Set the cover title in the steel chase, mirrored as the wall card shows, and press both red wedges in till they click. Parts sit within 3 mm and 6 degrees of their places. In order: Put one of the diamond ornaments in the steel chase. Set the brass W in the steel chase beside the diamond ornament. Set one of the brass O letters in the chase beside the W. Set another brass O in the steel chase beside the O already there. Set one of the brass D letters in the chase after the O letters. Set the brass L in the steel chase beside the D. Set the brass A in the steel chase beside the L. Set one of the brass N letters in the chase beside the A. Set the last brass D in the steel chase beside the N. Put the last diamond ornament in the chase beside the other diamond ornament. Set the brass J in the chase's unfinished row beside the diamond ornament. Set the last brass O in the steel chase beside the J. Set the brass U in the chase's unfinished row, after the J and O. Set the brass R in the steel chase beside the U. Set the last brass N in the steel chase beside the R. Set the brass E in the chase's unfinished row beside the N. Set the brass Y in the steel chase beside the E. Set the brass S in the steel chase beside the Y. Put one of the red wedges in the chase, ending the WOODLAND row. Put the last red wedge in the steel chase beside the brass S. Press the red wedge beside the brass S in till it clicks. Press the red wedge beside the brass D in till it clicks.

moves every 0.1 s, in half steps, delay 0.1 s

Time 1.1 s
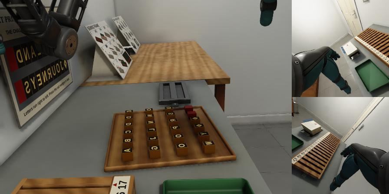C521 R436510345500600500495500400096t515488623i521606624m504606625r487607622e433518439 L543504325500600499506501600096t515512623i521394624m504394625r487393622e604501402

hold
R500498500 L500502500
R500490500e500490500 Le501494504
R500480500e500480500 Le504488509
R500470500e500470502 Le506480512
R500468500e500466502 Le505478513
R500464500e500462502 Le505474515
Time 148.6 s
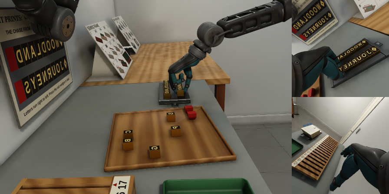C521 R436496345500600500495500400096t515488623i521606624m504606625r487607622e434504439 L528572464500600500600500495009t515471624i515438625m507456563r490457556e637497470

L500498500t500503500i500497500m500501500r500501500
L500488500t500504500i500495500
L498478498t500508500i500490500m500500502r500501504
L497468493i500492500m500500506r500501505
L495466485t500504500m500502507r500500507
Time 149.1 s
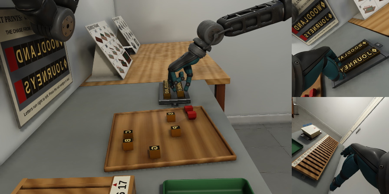C521 R436496345500600500495500400096t515488623i521606624m504606625r487607622e434504439 L528570464500600500600500495020t515478625i515430625m507456564r490459558e638496469

L487476456500498498500m499501507r500501506
L480490426500496498500m499500506
L474498406500494500500r500501503
L475500404500494500500
L473500404500494500500m500499501
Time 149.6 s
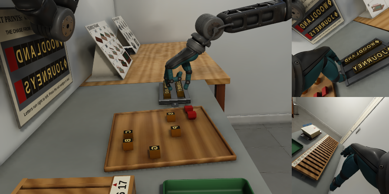C521 R436496345500600500495499400096t515488623i521606624m504606625r487607622e434504439 L523566449500600500600500498023t515480625i515427625m506457574r490460565e634500461

L473502402500492500500
L473502402500492502500
L475502404500494500500
L475504412500496500500
L478506425500496500500
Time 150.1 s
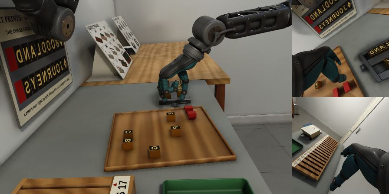C521 R436496345500600500495500400096t515488623i521606624m504606625r487607622e434504439 L517566425500600500600500504024t515480625i515426625m506457574r490460566e625504448

L487508450
L491504467
L497502485
hold
hold
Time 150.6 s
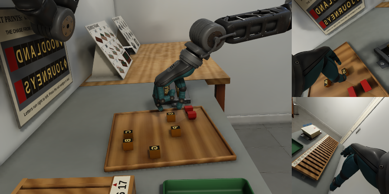C521 R436496345500600500495500400096t515488623i521606624m504606625r487607622e434504439 L514567415500600500600500505024t515480625i515426625m506457574r490460566e622505443

L500500500
hold
L500508500t500494500i499504500
L500524500
L500532500i500504500
L500528500t500495500i500505500
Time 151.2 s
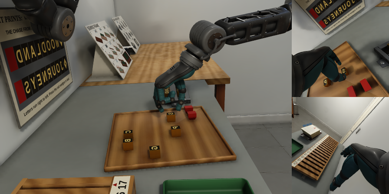C521 R436496345500600500495500400096t515488623i521606624m504606625r487607622e434504439 L514570415500600500600500505017t515475625i515429625m506457574r490460566e621506443

L500518500t500496500i500505500
L500510500t500495500i500505500
Lt500495500i500505500
Lt500500499i500505500
Lt501495499i501505499
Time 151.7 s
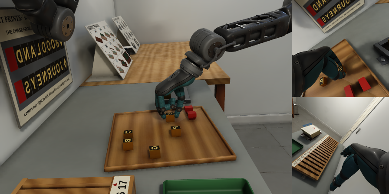C521 R436496345500600500495500400096t515488623i521606624m504606625r487607622e434504439 L514573415500600500600500505010t515471625i515434626m506457574r490460566e621506444

Lt501487496i502513496m500500497r500499498
Lt502477492i503519492r500500497
Lt502477492i503520492m500500497
L500492500t502476492i503521492m500500497r500500497
L500480500t502478492i504522492m500500497r500500497
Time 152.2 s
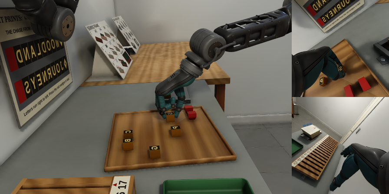C521 R436496345500600500495500400096t515488623i521606624m504606625r487607622e434504439 L514573415500600500600500505008t515469624i515436625m506456571r490460563e621506444

L502466509m500500497
L507456524500502500500m500500497r500500497
L515460551500504500500
L525478580500506500500m500500497r500499497
L530494603500508500500
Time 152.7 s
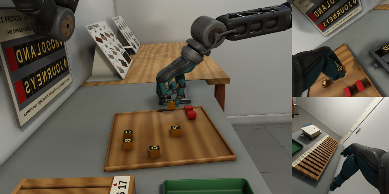C521 R436496345500600500495500400096t515488623i521606624m504606625r487607622e434504439 L517565424500600500600500503008t515469624i516436625m506456566r490460559e626504448

L532500612500508500500m500500497r500499498
L533500610500506500500
L534500610500508500500
L530504601t503478492m500499499r500499499
L524508583500506500500
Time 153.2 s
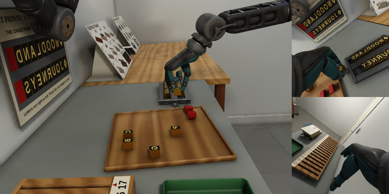C521 R436496345500600500495500400096t515488623i521606624m504606625r487607622e434504439 L525565451500600500600500497008t515469624i516436625m506456563r490458556e636498462

L516516555
L508522527
L503520507
hold
hold
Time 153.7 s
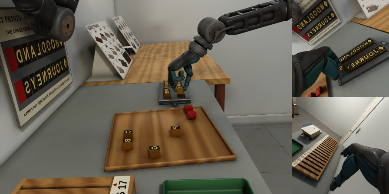C521 R436496345500600500495500400096t515488623i521606624m504606625r487607622e434504439 L527569459500600500600500495008t515469624i516436625m506455563r490458556e637497466

L500500500
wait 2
L504502501
L506506501
L505510503
L502510502
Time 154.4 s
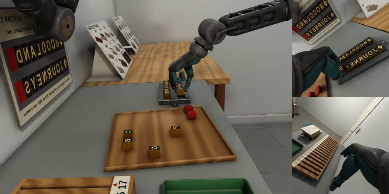C521 R436496345500600500495500400096t515488623i521606624m504606625r487607622e434504439 L528570459500600500600500495008t515469624i516436625m506455563r490458556e638497466

L500512502
L500512502
L500510502
L500506502
hold
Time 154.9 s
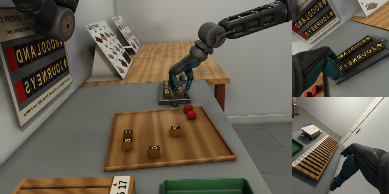C521 R436496345500600500495500400096t515488623i521606624m504606625r487607622e434504439 L528572459500600500600500495008t515469624i516436625m506455563r490458556e637497466

hold
Lt502485496i502514496r500499500
L500500500t500497499i500503499r500499500
L500498500t500502500i500498500r500501500
L500496500t500503500i500496500r500501500
L500488500t500507500i500494500m500500501r500501501
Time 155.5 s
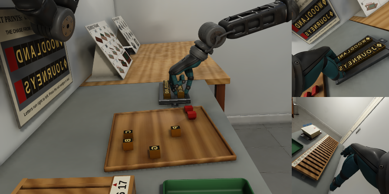C521 R436496345500600500495500400096t515488623i521606624m504606625r487607622e434504439 L528572459500600500600500495012t515471624i516434625m506455563r490458556e637497466

L500478500t500510500i500491500m500501505r500501505
L501468494t500507500i500495500m500502507r500502507
L500466482500498500500i500498500m500502508r500502506
L501476449500494500500i499500500m500500506r500501505
L502492418500492500500m500499504
